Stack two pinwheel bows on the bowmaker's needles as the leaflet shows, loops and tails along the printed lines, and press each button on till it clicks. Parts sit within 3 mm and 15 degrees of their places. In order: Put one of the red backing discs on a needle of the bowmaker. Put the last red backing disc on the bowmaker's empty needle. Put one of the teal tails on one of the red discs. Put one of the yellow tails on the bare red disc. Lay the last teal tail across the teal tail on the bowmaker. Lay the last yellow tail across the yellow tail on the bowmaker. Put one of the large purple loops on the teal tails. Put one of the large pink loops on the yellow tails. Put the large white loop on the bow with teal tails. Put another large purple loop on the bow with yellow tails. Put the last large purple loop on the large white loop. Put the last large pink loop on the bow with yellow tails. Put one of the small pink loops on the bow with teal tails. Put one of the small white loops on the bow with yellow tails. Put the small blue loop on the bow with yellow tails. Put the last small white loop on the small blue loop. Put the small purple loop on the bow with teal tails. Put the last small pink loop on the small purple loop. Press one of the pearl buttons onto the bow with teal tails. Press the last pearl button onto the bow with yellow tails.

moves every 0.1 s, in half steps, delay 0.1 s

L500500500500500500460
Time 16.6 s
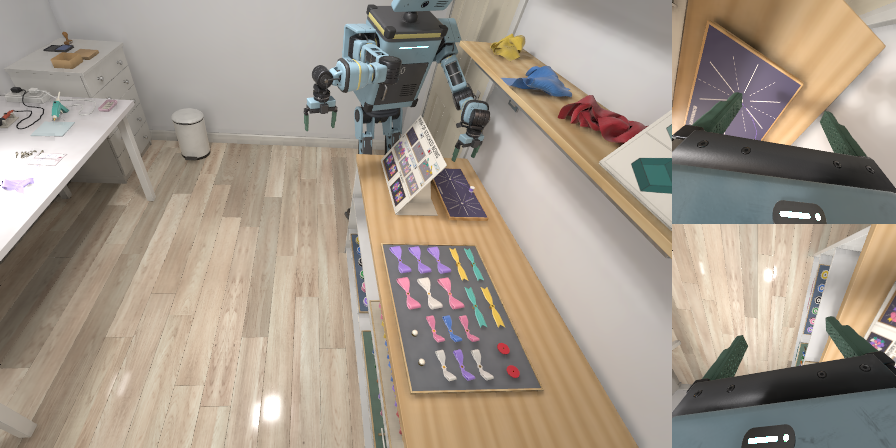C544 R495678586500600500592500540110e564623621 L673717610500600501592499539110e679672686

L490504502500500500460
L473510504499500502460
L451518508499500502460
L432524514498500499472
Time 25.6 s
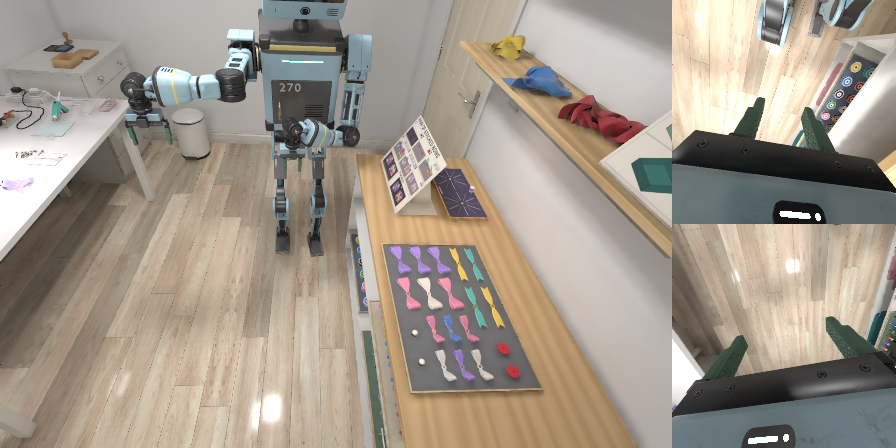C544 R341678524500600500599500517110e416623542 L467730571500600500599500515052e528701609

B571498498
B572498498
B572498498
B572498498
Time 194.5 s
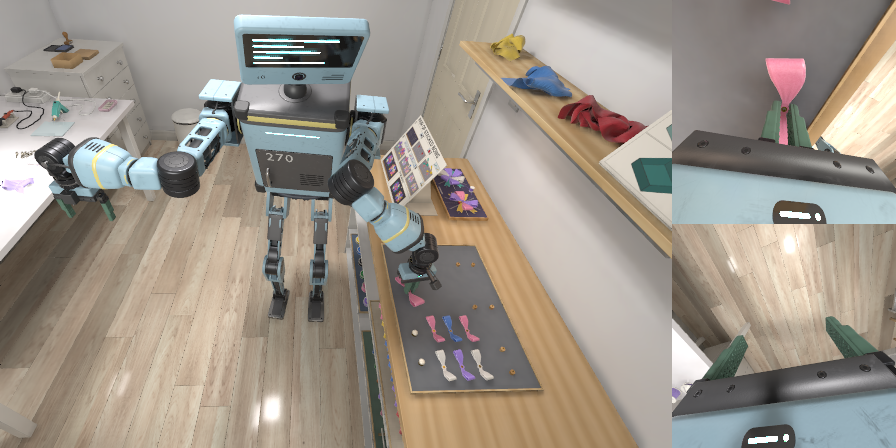C544 R329687438500600500600500497110e405638435 L582730420500600500403500478011e519631433

L531432515500510500500
L557444528502514500500
L577466539501518502500e564480490
L588484545500520502500e580488490
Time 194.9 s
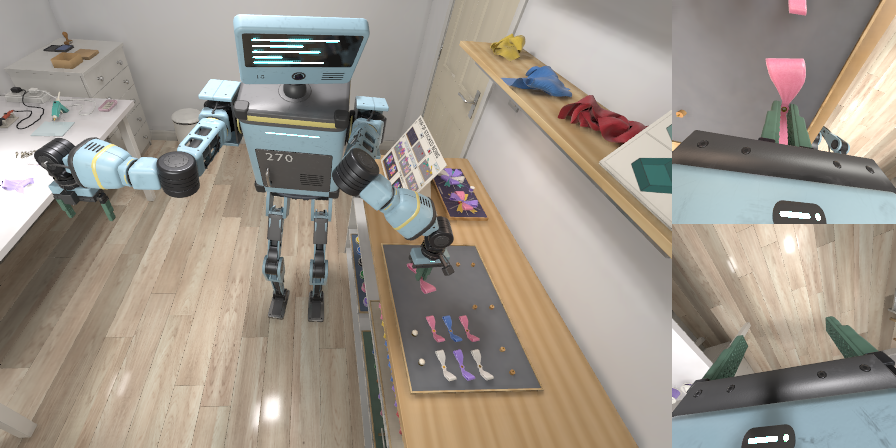C544 R328688438500600500600500497110e405638435 L590718424500600500401500486011e522625433

L591496552500522500500e584498493
L590498556500524498500
L587500559500524498500
L584500563500524500500
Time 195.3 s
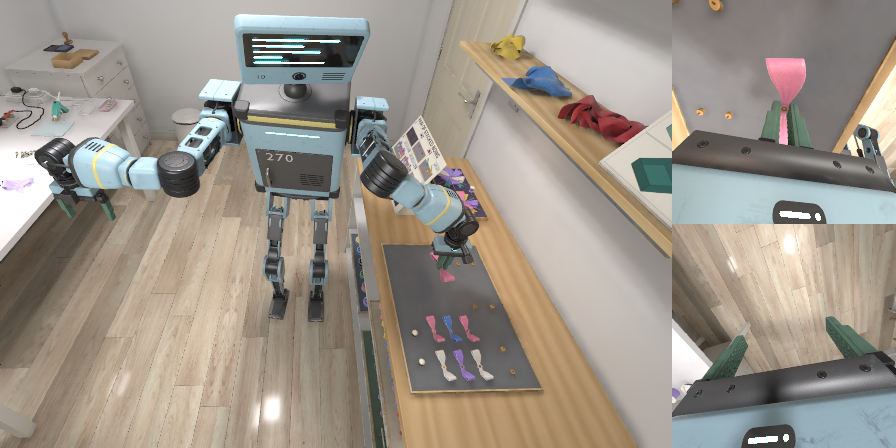C544 R329687438500600500600500497110e405638435 L610717436500600500400500503011e540624432

L581500566500526500500
L578502570498526500500e587502516
L575500573498526500500e587498522
L571500576500526500500
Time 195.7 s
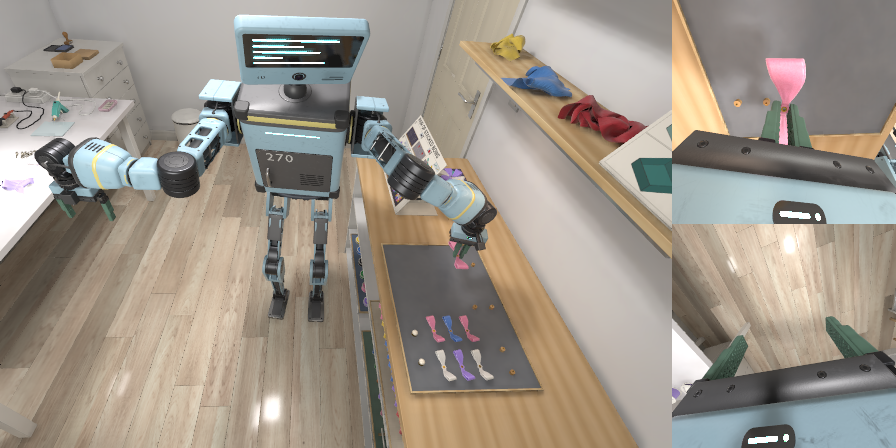C544 R329687438500600500600500497110e405638435 L629717453500600500403500525011e564626435

L568500579500528500500
L563500584500528500500
L558500585500528500500
L555500589500528498500e572504542
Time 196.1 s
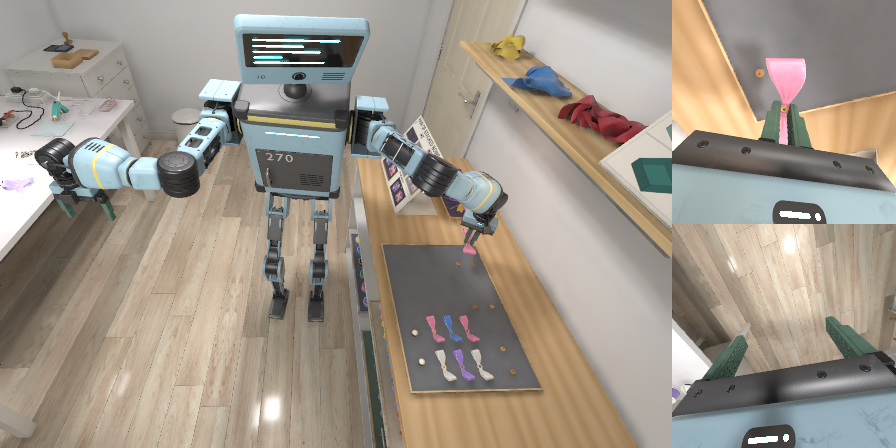C544 R329688438500600500600500497110e405638435 L642717469499600500409499542011e576628440

L550500592500528498500
L544500594500526500500
L541500596500526500500
L537500599500526500500
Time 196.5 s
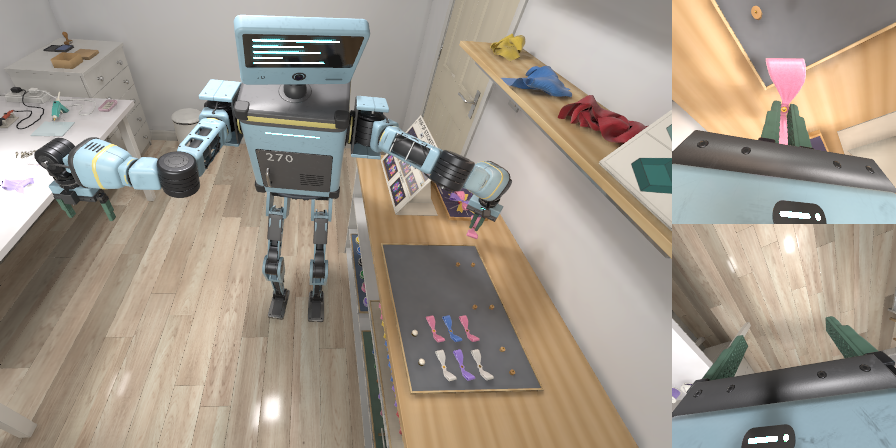C544 R329687438500600500600500497110e405638435 L653717492500600500421500562011e595630453

L530500599500526500500e560504561
L526498600500526498500
L522500602500524498500
L517500603500524500500
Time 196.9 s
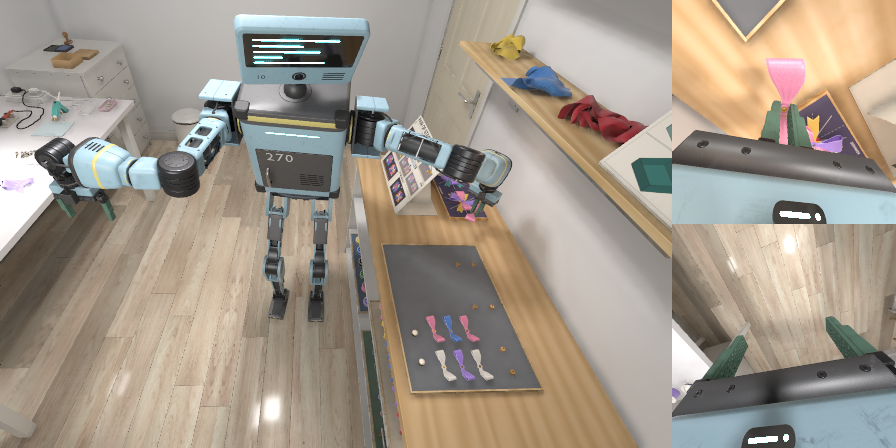C544 R329687438500600500600500497110e405638435 L658717512500600500433500575011e604631463

L515500604500524500500
L511500603500522500500
L506504598500518500500
L502508587500516500500
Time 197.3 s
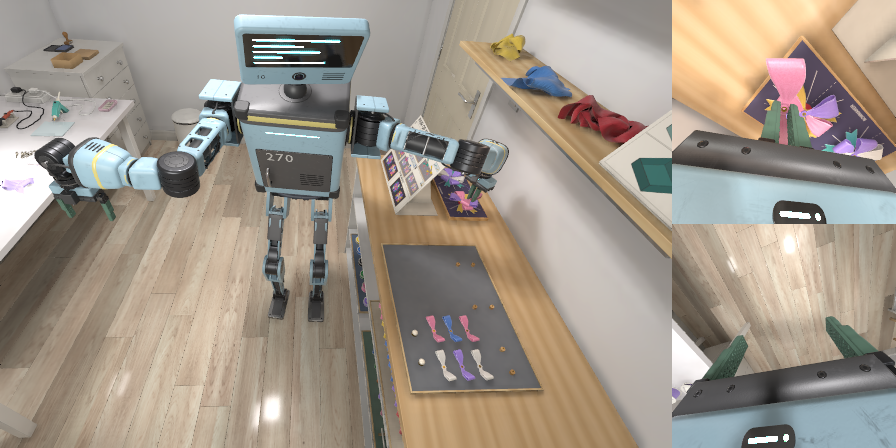C544 R329687438500600500600500497110e405638435 L661717534500600500447500585011e614634477

L500518562500512498500
L500524537500508498500
L500524516500506500500
L501520504
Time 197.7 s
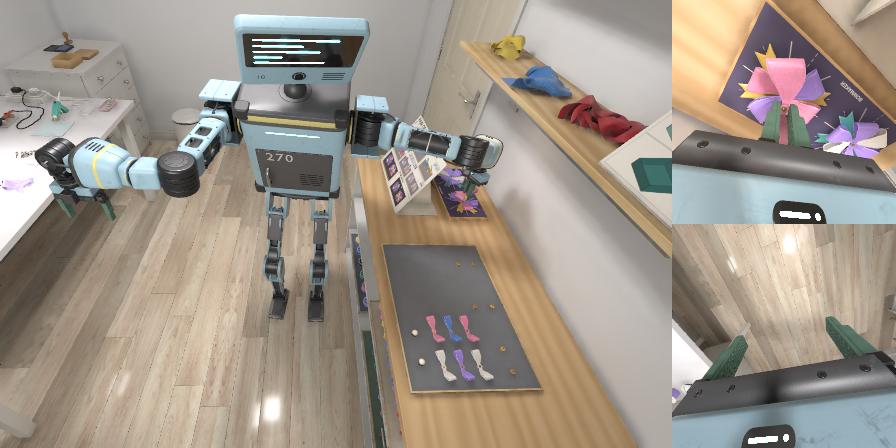C544 R329687438500600500600500497110e405638435 L661721546500600500454500589011e618636489

L500512500
L500504500
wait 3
L500502500
L500508500
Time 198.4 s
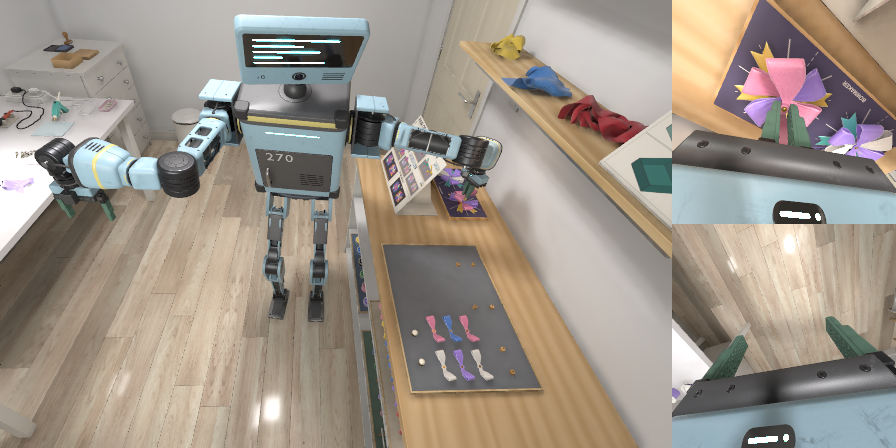C544 R329687438500600500600500497110e405638435 L661723547500600500455500589011e619636490

L501512502
L501512502
L500510500
L500510500
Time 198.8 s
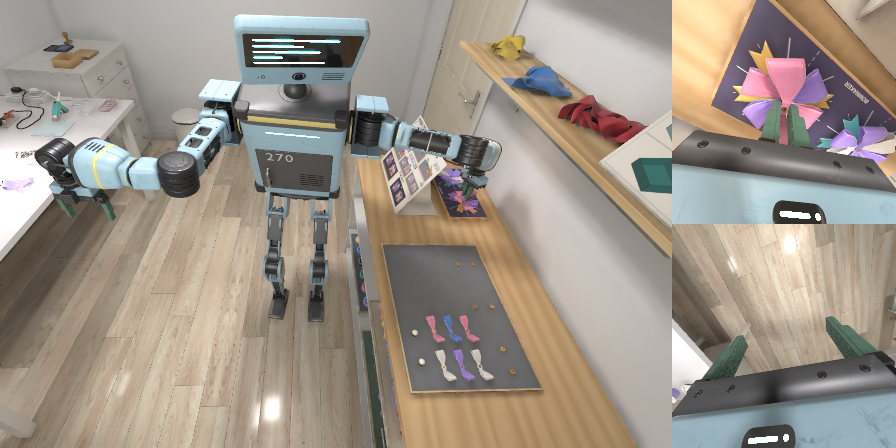C544 R329687438500600500600500497110e405638435 L661726547500600500455500589011e619637492

L500510500
L500512500
L500512500
L500510500
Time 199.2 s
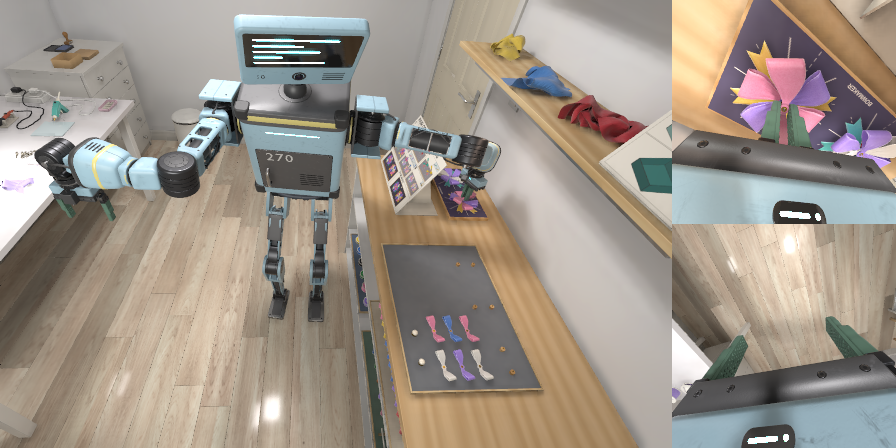C544 R329687438500600500600500497110e405638435 L661728547500600500455500589011e620637493

L500508500
L500506500
L500504500
hold
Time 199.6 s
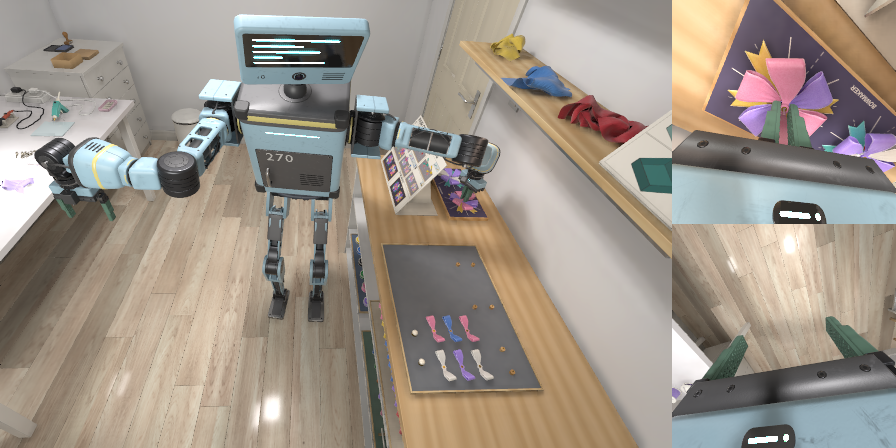C544 R329687438500600500600500497110e405638435 L661730547500600500455500589011e620637493

hold
L500500500500500500510
L500500500500500500506
hold
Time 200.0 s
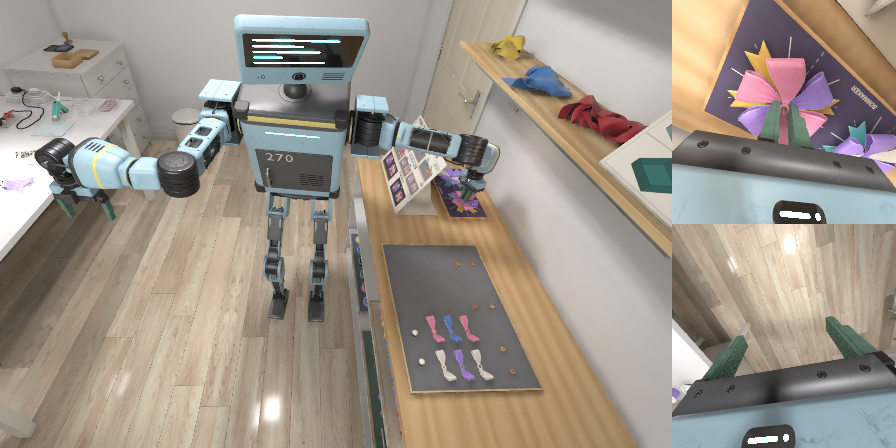C544 R329687438500600500600500497110e405638435 L661730547500600500455500589021e620637494

hold
hold
hold
L500480500
L500462498
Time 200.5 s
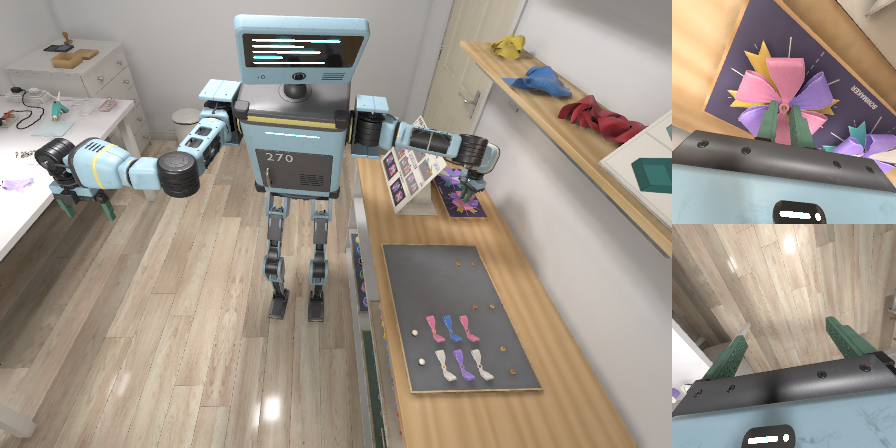C544 R329687438500600500600500497110e405638435 L661730547500600500455500589017e620637494

L498452489
L500450475500496500513e490486465
L498460446500490500500e481480448
L496474419500486502500
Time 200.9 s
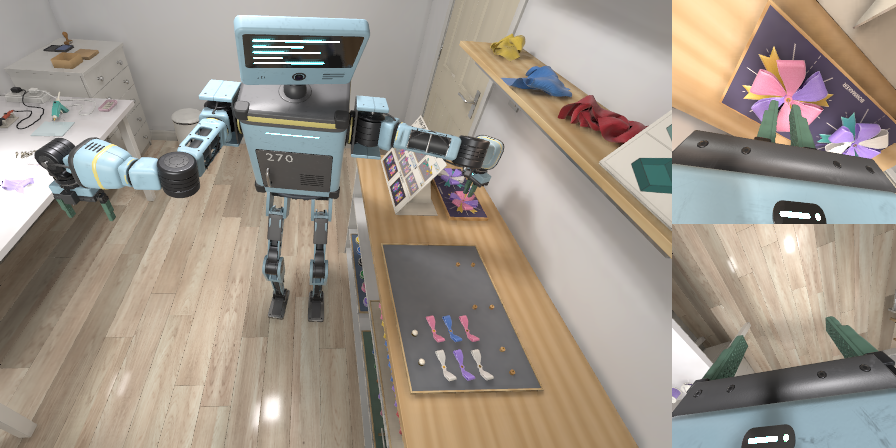C544 R329688438500600500600500497110e405638435 L661719541500600500452500588031e617634484

L496486403500484502500
L493496396500482500500
L490500393500480500500
L486500394500478500500
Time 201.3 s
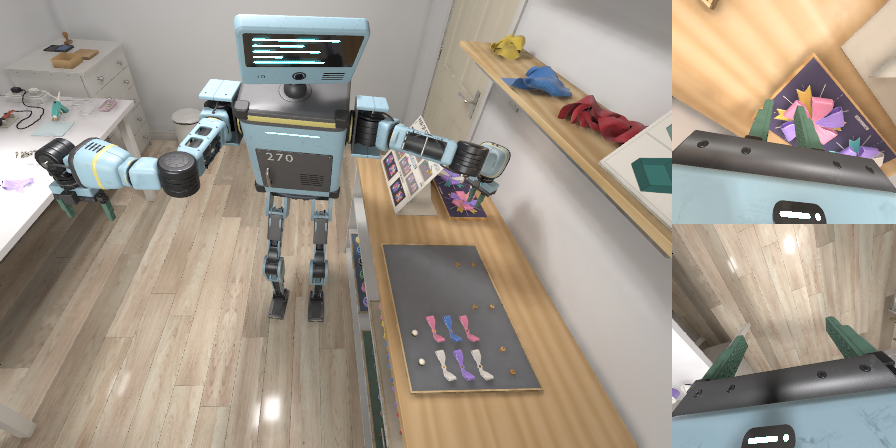C544 R329688438500600500600500497110e405638435 L660717521500600500442500581030e611632472

L484500394500478500500
L483500395500478500500e450488441
L479502397500478500500e451488447
L477500396500476502500e448494449
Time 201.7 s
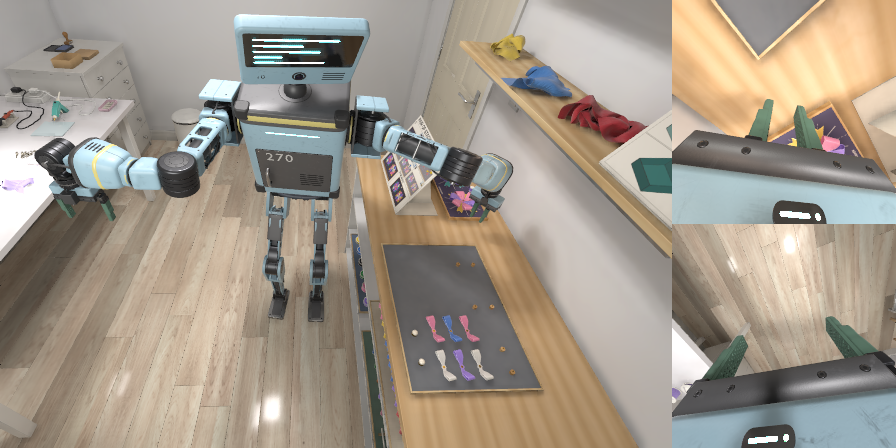C544 R329688438500600500600500497110e405638435 L657717498500600500429500570030e601631458

L475500396500476500500e447494453
L471500397500476500500
L468500398500476500500
L466500400500474500500
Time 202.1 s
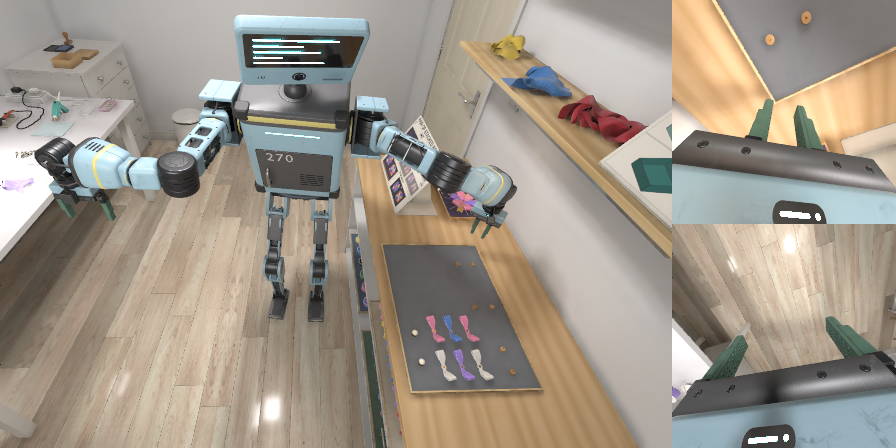C544 R329687438500600500600500497110e405638435 L650717472500600500416500554030e585630445

L463500401500474500500
L460500400500474500500e443498470
L457500402500474500500e444494475
L455500403498474500500
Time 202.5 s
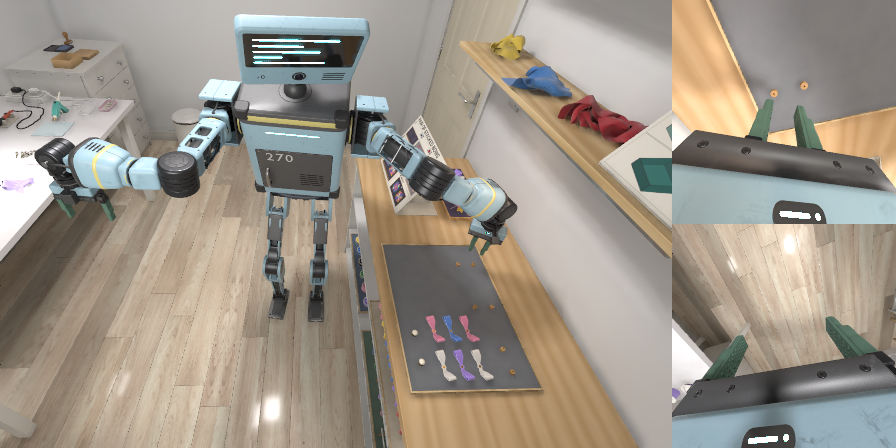C544 R329687438500600500600500497110e405638435 L641717450500600500407500537030e572630438

L452502405500476500500
L450500404500476500500
L448500408500474500500
L445500409500474500500e452502487
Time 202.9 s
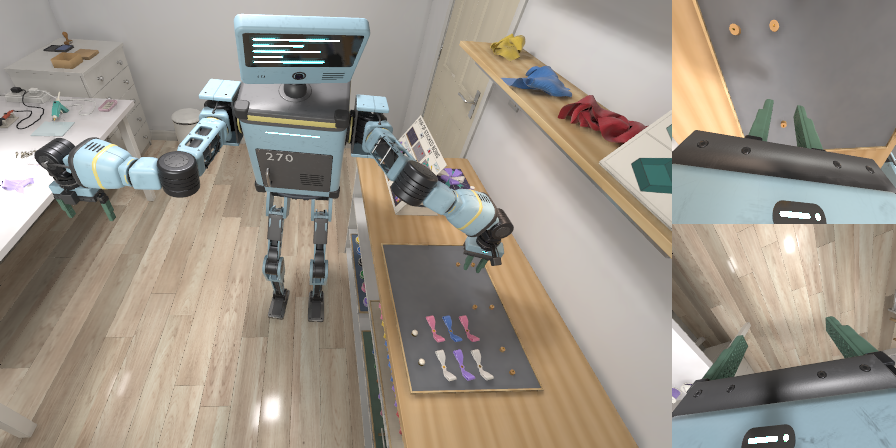C544 R329687438500600500600500497110e405638435 L631717430500600501402500518030e559632434

L443498411500476500500
L440498412498478500500
L438500414498478500500
L436502415500478500500
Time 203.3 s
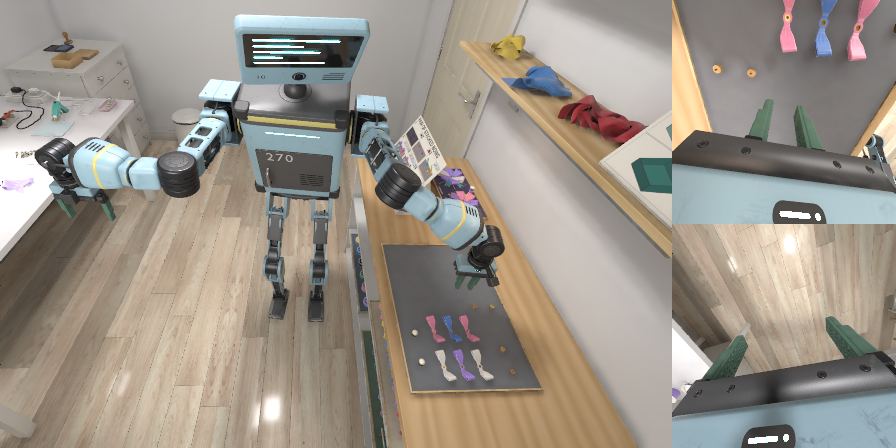C544 R329687438500600500600500497110e405638435 L618717410500600500400500501030e549634431

L435502417500478502500e468508497
L435504419500478502500e474508498
L435514425498480500500e474518498
L441530435498484500500e480530499
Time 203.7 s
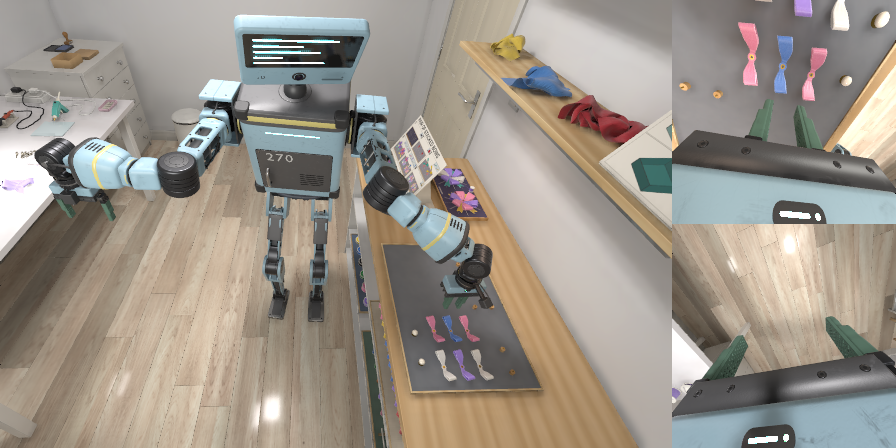C544 R329687438500600500600500497110e405638435 L603718393500600500401500485030e542637431

L461546456500486500500e496536501
L481554477500490500500
L494542492498494500500
L498526500
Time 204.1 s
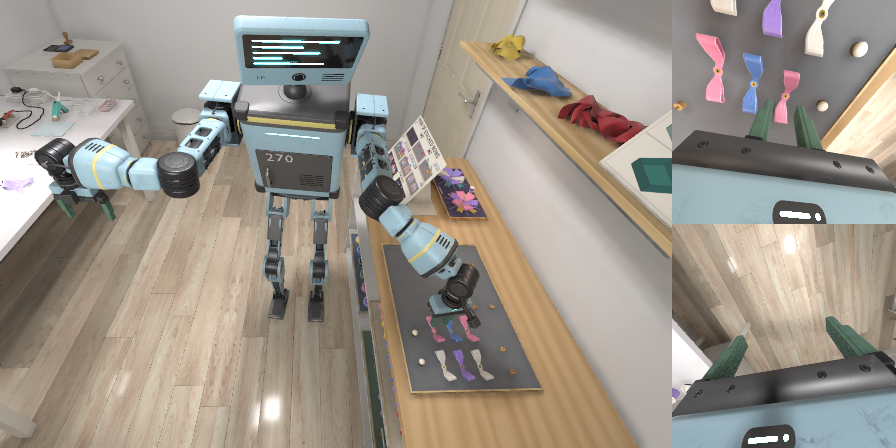C544 R329687438500600500600500497110e405638435 L597728386500600501403500478030e542643431

L500512500
hold
hold
hold
hold
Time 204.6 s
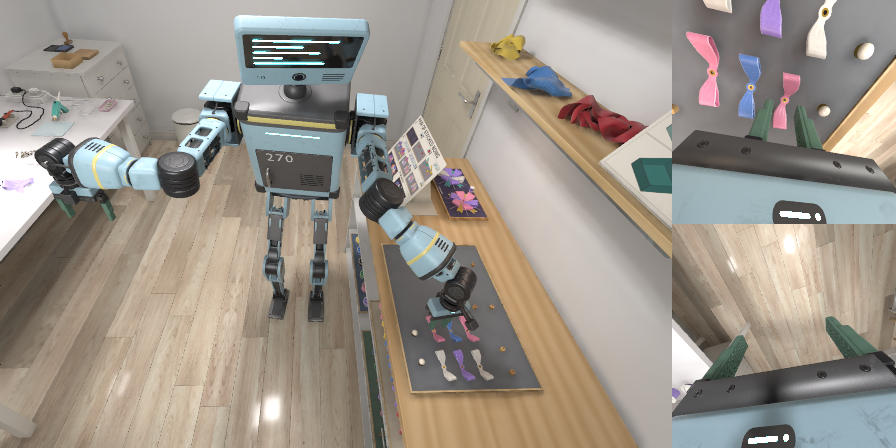C544 R329687438500600500600500497110e405638435 L597730386500600500403500477030e542645431

L498510501500506500500
L498522501500510500500
L498530500500510500500
L500532500
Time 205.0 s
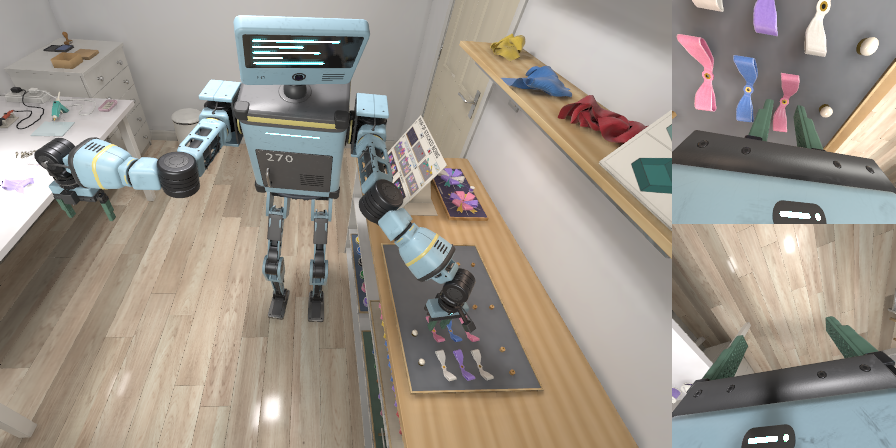C544 R329688438500600500600500497110e405638435 L597733386500600500402500482030e542647431

L500526500
L500516500
L498508500
L498504500
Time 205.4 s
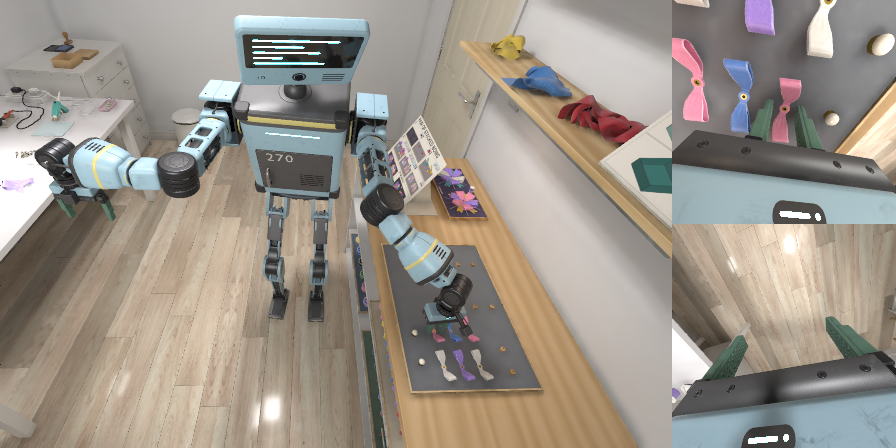C544 R329687438500600500600500497110e405638435 L597738386500600500401500483030e544651432

L500502500
hold
L500502500500500500470
hold
hold
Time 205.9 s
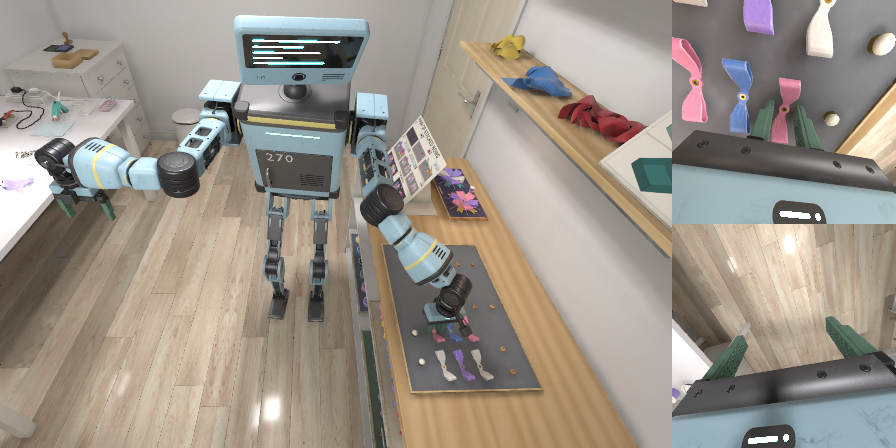C544 R329687438500600500600500497110e405638435 L597738386500600500401500483013e543651432

hold
hold
hold
L500484500
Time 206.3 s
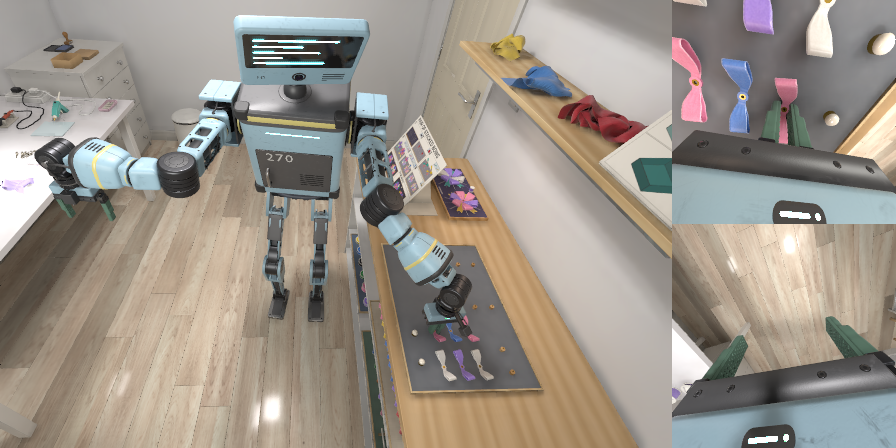C544 R329687438500600500600500497110e405638435 L597738386500600500401500483012e543651432

L502462500e495470495
L503436503e492452492
L508422510502500500500
L524428528
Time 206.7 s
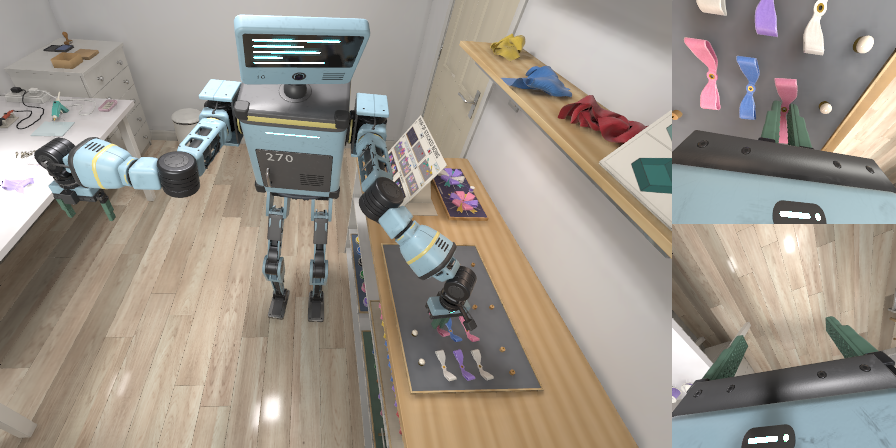C544 R329687438500600500600500497110e405638435 L598726387500600500401500483012e541642431

L542442547502498500500
L554466566500496500500
L564484579500496500500e524474502
L566494585e536480502
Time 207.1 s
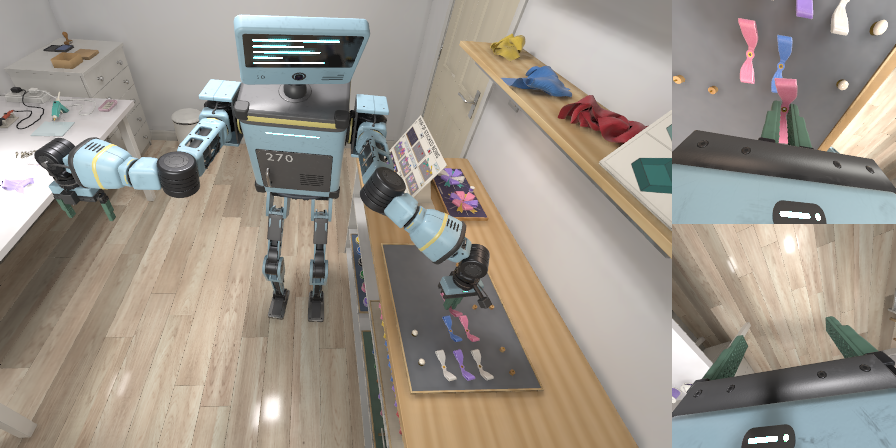C544 R329687438500600500600500497110e405638435 L607717398500600500402500481012e541636431

L564498587502496500500e540486503
L562502588
L560502588500496500500
L559500590500496500500
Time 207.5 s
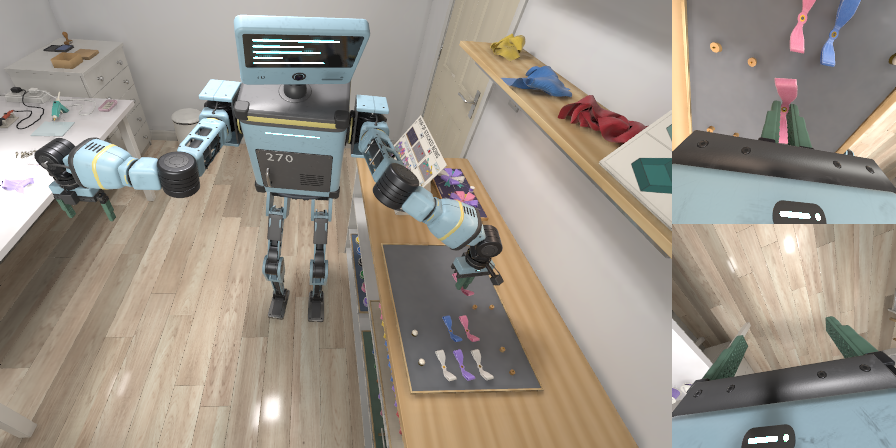C544 R329687438500600500600500497110e405638435 L623717420500600500402500478012e552633432

L557500591500496500500e553494510
L554500593500496500500e555492513
L552498594500496500500e554492517
L550500596502496500500e555498519
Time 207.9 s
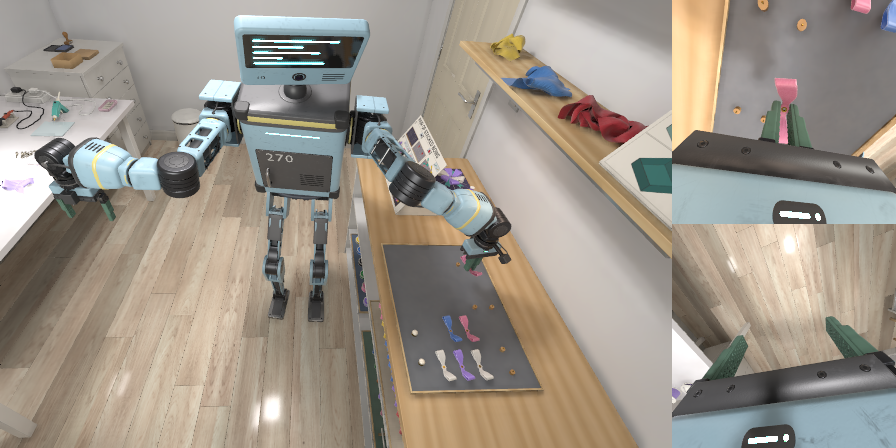C544 R329687438500600500600500497110e405638435 L633717438500600500403499476012e561632434

L548500595502496500500e557500521
L543502598500494500500e558502524
L541500598e558500526
L540500600500496498500e559504530
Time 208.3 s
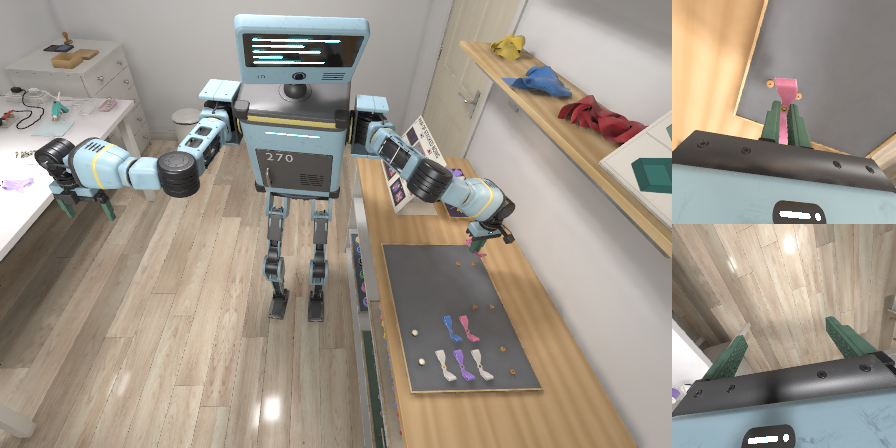C544 R329687438500600500600500497110e405638435 L644717462499600500404499472012e577631440

L538500599502496499500e560504534
L536498601500496500500
L532502602500494500500
L529500603500494500500
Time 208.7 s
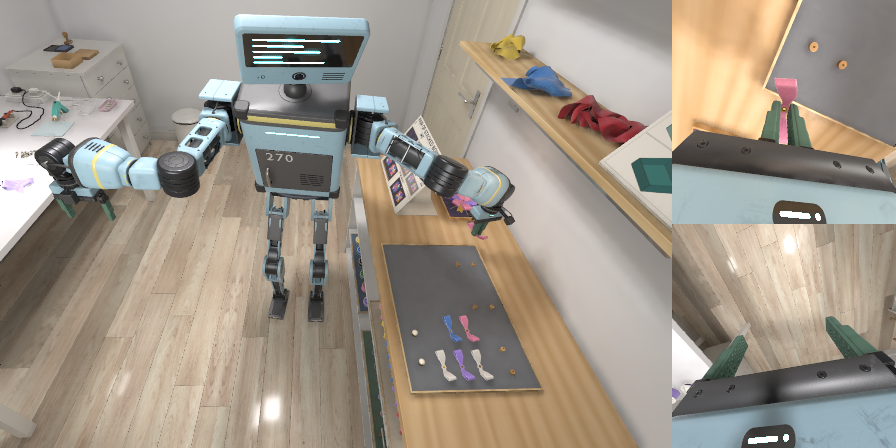C544 R329688438500600500600500497110e405638435 L652717484500600500405500469012e590632448

L527500603500496500500
L525500604500496500500
L521500603500496500500e554504558
L519500605500496500500e551502561
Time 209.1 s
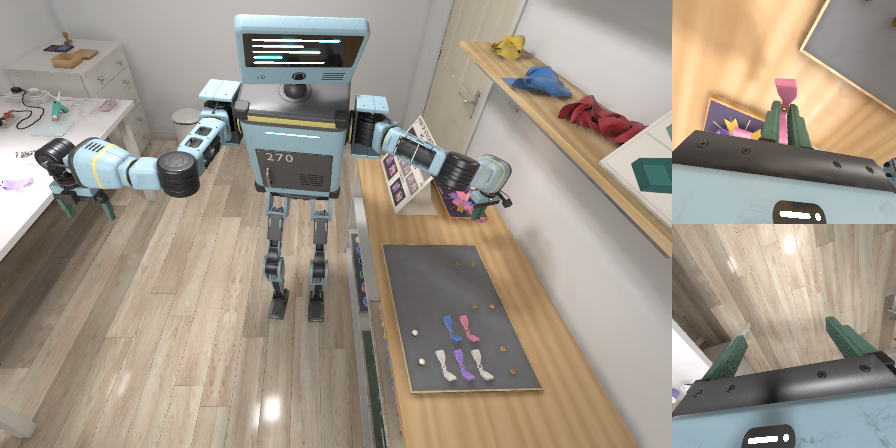C544 R329687438500600500600500497110e405638435 L657717504500600500406500466012e599634457

L516500606500496498500e549506565
L514500606500496498500e546508568
L512498606500496500500
L508500607500496500500
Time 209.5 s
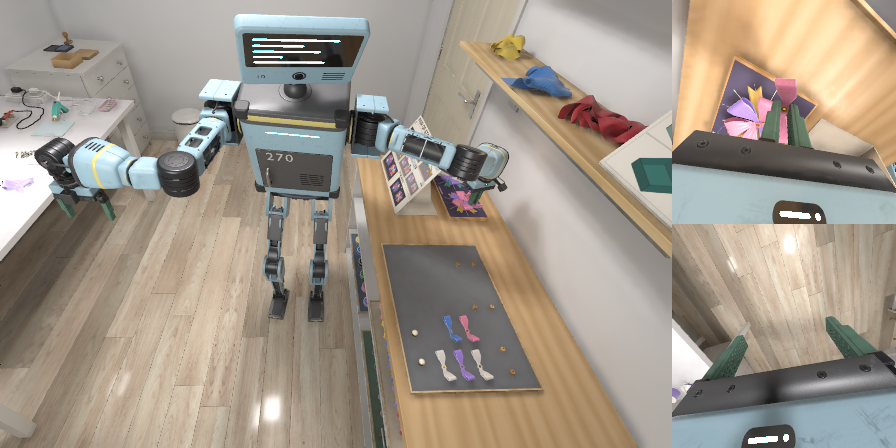C544 R329688438500600500600500497110e405638435 L660717530500600500407500463012e613636475

L506500608500496500500
L504500608500494500500
L502500607
L500500607500496498500
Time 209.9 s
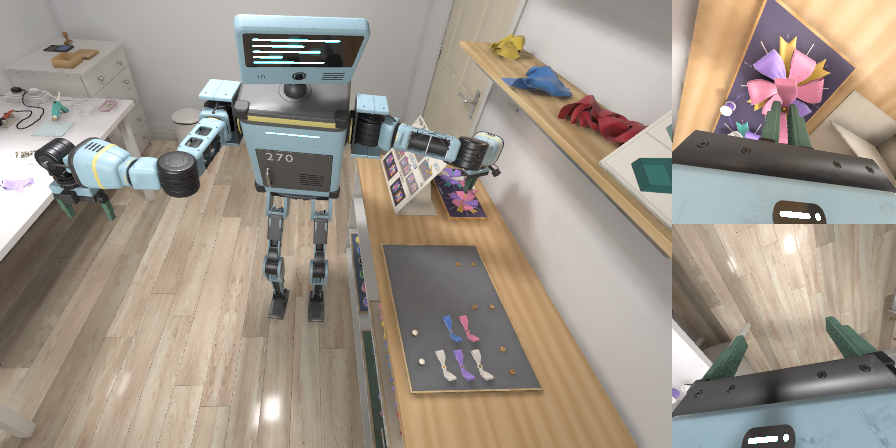C544 R329687438500600500600500497110e405638435 L661717554499600500408499460012e620638494

L498500606
L494500605502496499500
L492500605
L491504601500496500500
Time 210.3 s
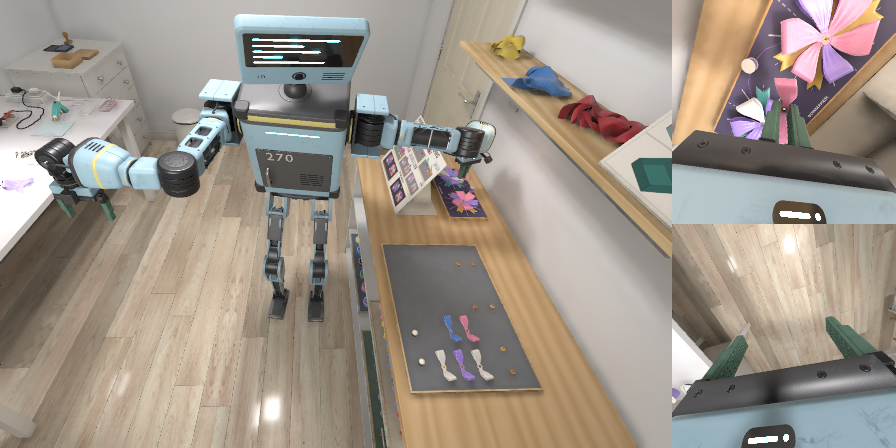C544 R329687438500600500600500497110e405638435 L660717578500600500409500458012e622638514

L491510590
L493522564
L496530536500498498500
L498528516
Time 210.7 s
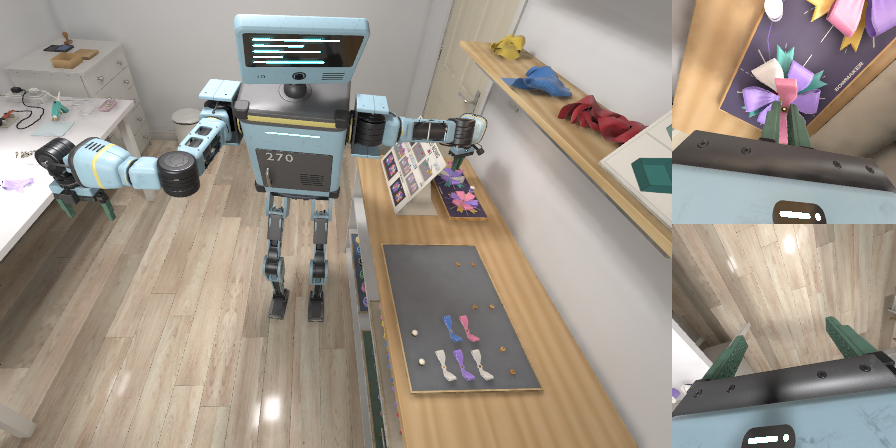C544 R329687438500600500600500497110e405638435 L658721592500600500410500456012e621640530

L499520504
L500510500
hold
hold
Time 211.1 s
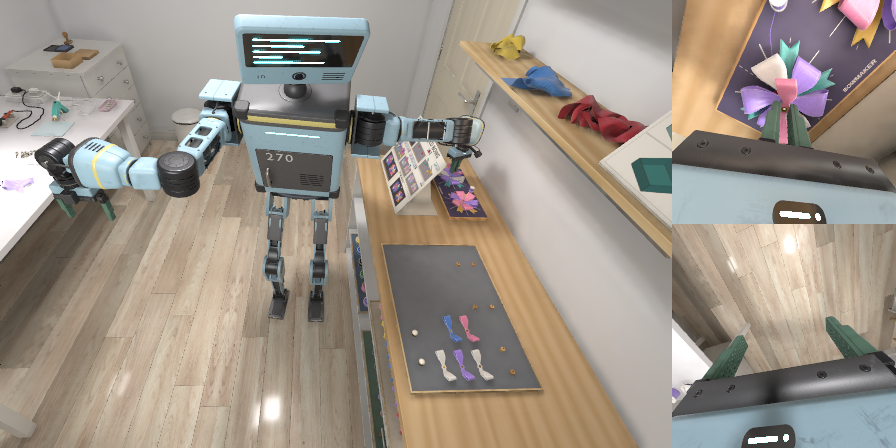C544 R329687438500600500600500497110e405638435 L658724593500600500410500456012e621640531

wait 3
L500502500
L498506500
L499510498
L500510498
L500510500
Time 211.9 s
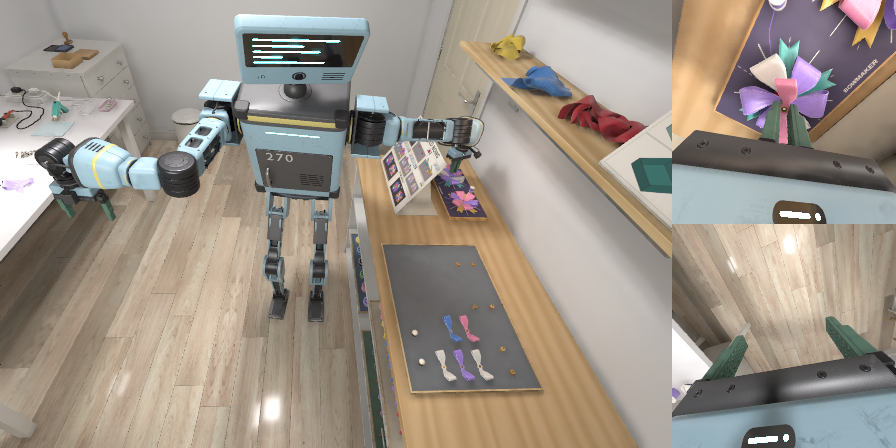C544 R329687438500600500600500497110e405638435 L658726593500600500410500456012e620641532

L500512500
L500512500
L500512500
L500510500
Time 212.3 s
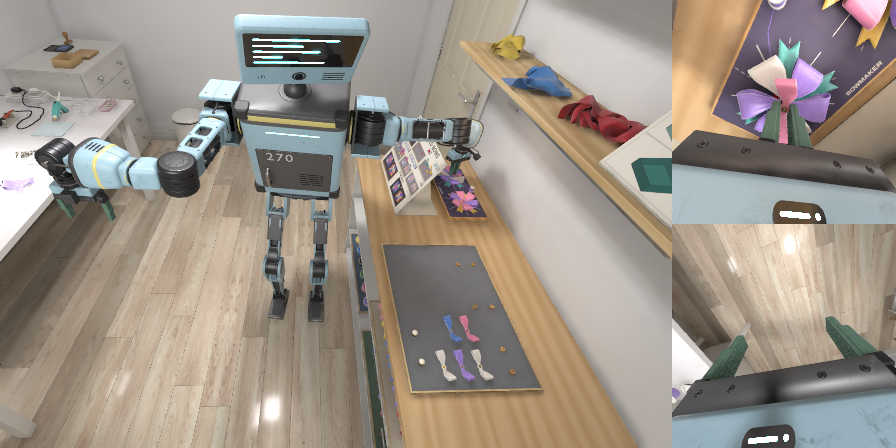C544 R329687438500600500600500497110e405638435 L658728593500600500410500456012e620641533

L500506500
L500504500
hold
L500500500
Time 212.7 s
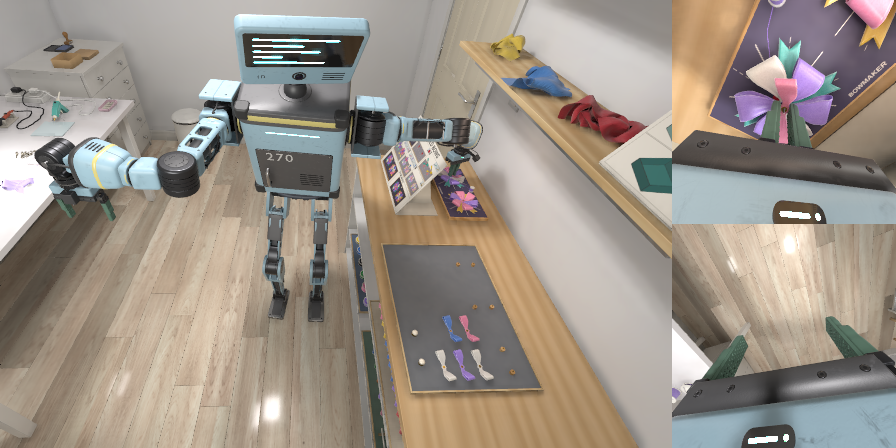C544 R329687438500600500600500497110e405638435 L658729593500600500410500456012e620642533

hold
hold
L500500500500500500510
L500500500500500500505
hold
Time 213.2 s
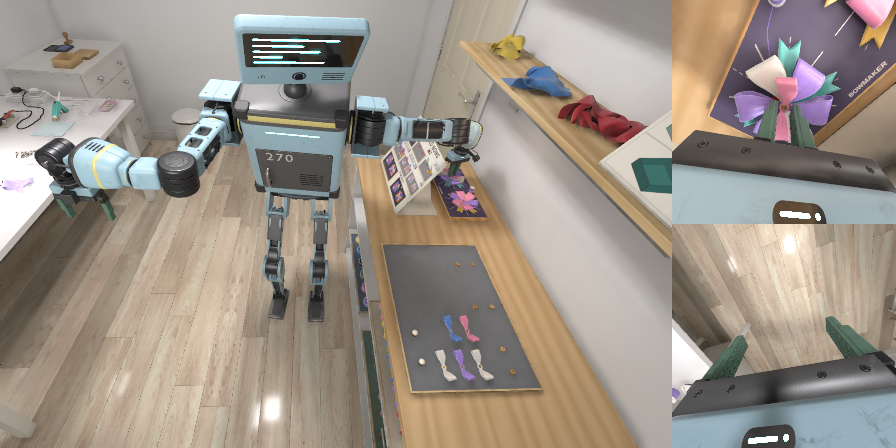C544 R329687438500600500600500497110e405638435 L658729593500600500410500456016e620642533

hold
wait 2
L500482500
L500462498500500500514
L501452486
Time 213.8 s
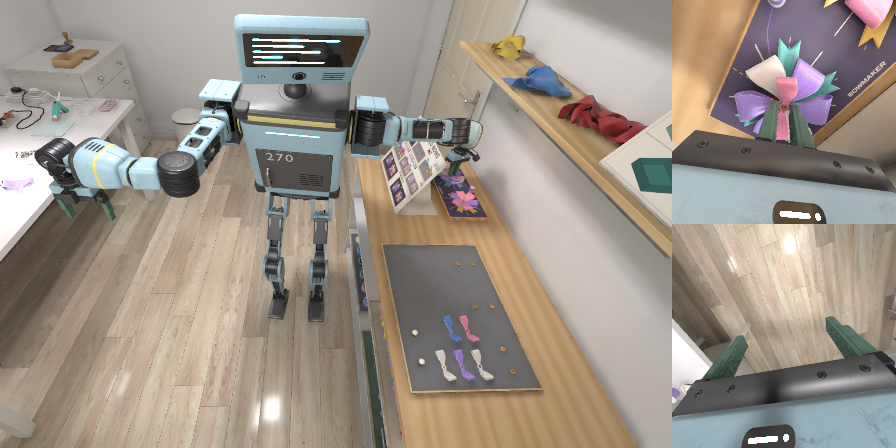C544 R329687438500600500600500497110e405638435 L658727593500600500410500456017e621641531

L503452468500502502500
L508462440
L512476412500502500500
L511490398500504500500
